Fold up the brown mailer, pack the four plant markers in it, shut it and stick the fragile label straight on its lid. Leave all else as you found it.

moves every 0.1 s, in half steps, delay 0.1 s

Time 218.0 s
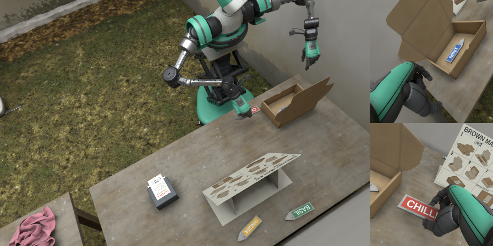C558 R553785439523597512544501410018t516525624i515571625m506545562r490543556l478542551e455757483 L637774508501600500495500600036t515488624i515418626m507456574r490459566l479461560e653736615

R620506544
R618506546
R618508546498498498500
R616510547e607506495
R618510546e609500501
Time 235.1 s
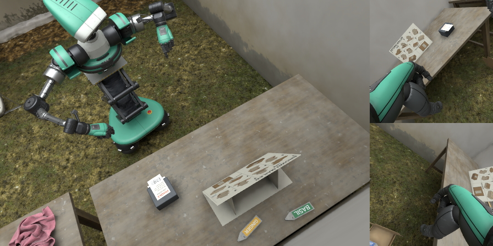C558 R353778411500600500593500536036t515512625i515582625m506543574r490541566l479539559e261743441 L440725509500600500474500597036t515488624i515418626m507456574r490459566l479461560e438727601

B491482515
B493485512
B495489509
B496493506
hold
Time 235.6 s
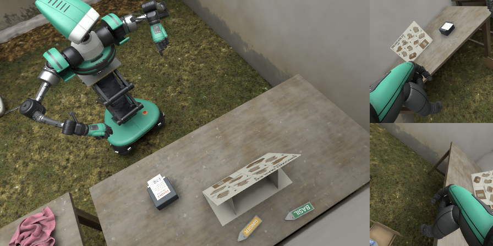C558 R351778411500600500591500540036t515512625i515582625m506543574r490541566l479539559e259743437 L433725512500600500470500595036t515488624i515418626m507456574r490459566l479461560e428727604

hold
hold
hold
hold
hold
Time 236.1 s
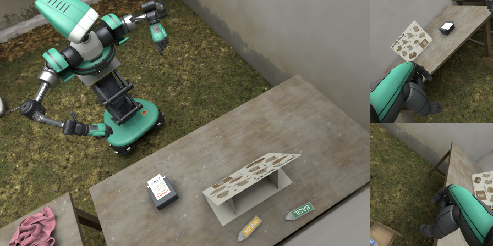C558 R352778411500600500591500541036t515512625i515582625m506543574r490541566l479539559e259743437 L433726513500600500470500595036t515488624i515418626m507456574r490459566l479461560e428727604

hold
hold
R500500500
R500508500e502518500 L500508500e503514493
R500522500e505540497 L502520498e508534488
R502536500e507558494 L502536498500500502500e512552481
